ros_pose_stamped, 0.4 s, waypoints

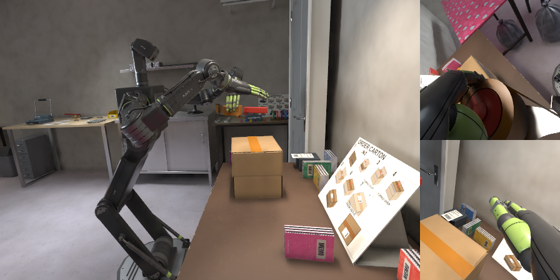R 501 -290 421, 9 46 -88, 92 29 25, 30, tips 55 104 74, 27 144 97, 4 153 102, -17 145 97, -40 123 85. L 470 152 360, 0 0 -100, 24 97 0, 96, tips 17 11 123, 22 -112 121, 5 -108 125, -12 -105 122, -27 -99 105. Base. Camera 451 -1274 528, -8 97 -23, 100 7 -7
right_pose: {position: {x: 0.5012, y: -0.2903, z: 0.4210}, orientation: {x: -0.554, y: -0.796, z: -0.224, w: 0.096}}
right_gripper: {position: 0.0295}
right_thumb: {thumb_x: 0.0554, thumb_y: 0.1038, thumb_z: 0.0741}
right_index: {index_x: 0.0268, index_y: 0.1435, index_z: 0.0970}
right_middle: {middle_x: 0.0039, middle_y: 0.1530, middle_z: 0.1021}
right_ring: {ring_x: -0.0174, ring_y: 0.1451, ring_z: 0.0971}
right_little: {little_x: -0.0402, little_y: 0.1232, little_z: 0.0847}
left_pose: {position: {x: 0.4698, y: 0.1523, z: 0.3604}, orientation: {x: 0.119, y: 0.993, z: 0.000, w: 0.002}}
left_gripper: {position: 0.0960}
left_thumb: {thumb_x: 0.0166, thumb_y: 0.0105, thumb_z: 0.1230}
left_index: {index_x: 0.0218, index_y: -0.1121, index_z: 0.1206}
left_middle: {middle_x: 0.0046, middle_y: -0.1078, middle_z: 0.1247}
left_ring: {ring_x: -0.0122, ring_y: -0.1047, ring_z: 0.1222}
left_little: {little_x: -0.0270, little_y: -0.0994, little_z: 0.1049}
base: {forward: 0.0000, left: 0.0000, turn_left: 0.000}

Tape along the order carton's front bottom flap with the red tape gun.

right_pose: {position: {x: 0.5019, y: -0.2913, z: 0.4204}, orientation: {x: -0.554, y: -0.796, z: -0.225, w: 0.097}}
right_gripper: {position: 0.0293}
right_thumb: {thumb_x: 0.0558, thumb_y: 0.1036, thumb_z: 0.0743}
right_index: {index_x: 0.0267, index_y: 0.1429, index_z: 0.0964}
right_middle: {middle_x: 0.0040, middle_y: 0.1530, middle_z: 0.1022}
right_ring: {ring_x: -0.0173, ring_y: 0.1451, ring_z: 0.0972}
left_pose: {position: {x: 0.4704, y: 0.1512, z: 0.3616}, orientation: {x: 0.119, y: 0.993, z: 0.001, w: 0.002}}
left_gripper: {position: 0.0903}
left_thumb: {thumb_x: 0.0107, thumb_y: -0.0207, thumb_z: 0.1240}
left_index: {index_x: 0.0192, index_y: -0.0737, index_z: 0.1276}
left_middle: {middle_x: 0.0055, middle_y: -0.0842, middle_z: 0.1252}
left_ring: {ring_x: -0.0110, ring_y: -0.0962, ring_z: 0.1239}
left_little: {little_x: -0.0259, little_y: -0.0976, little_z: 0.1059}
base: {forward: -0.0033, left: -0.0017, turn_left: 0.024}
